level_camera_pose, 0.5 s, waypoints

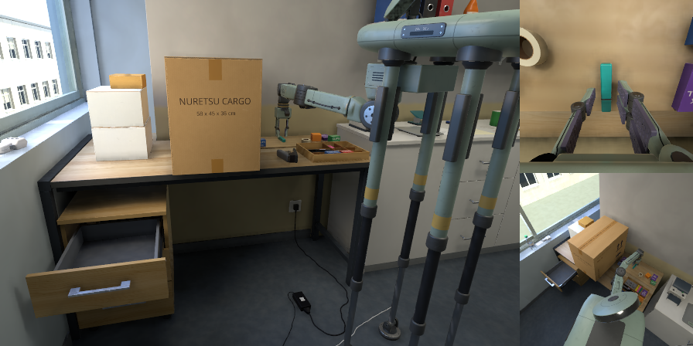R 135 395 1826, -1 100 0, -97 0 -25, 36. Base. Camera 1194, 1 33 94, 100 -2 0
R534599707499600500403500475036 B500500500

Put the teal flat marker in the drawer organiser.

R534602707499600500403499475014
